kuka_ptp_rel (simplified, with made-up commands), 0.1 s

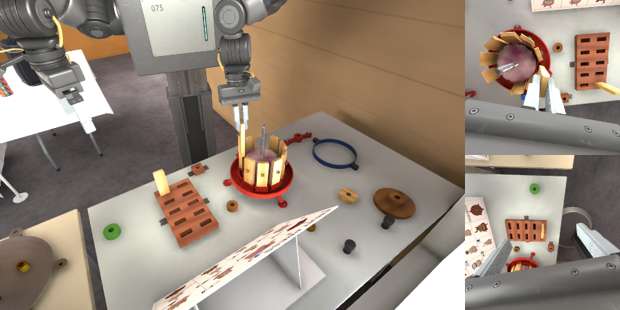R joints 135 36 -127 119 -67 27 -135, 459 -280 380, 0 0 -100, -84 -54 0, 110. L joints 113 13 -113 131 -68 -7 26, 431 116 263, 24 -1 -97, 1 -100 1, 11. Torso joints 786. Base. Camera 1011 -44 669, -74 16 -65, 24 97 -3

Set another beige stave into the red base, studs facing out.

R: PTP_REL {A1 0.04, A2 0.05, A3 0.01, A4 0.09, A5 -0.01, A6 -0.01, A7 0.04}
L: PTP_REL {A1 -2.58, A2 -0.43, A3 -1.21, A4 -0.98, A5 0.10, A6 -2.73, A7 -0.58}
L: GRIP(0.0)
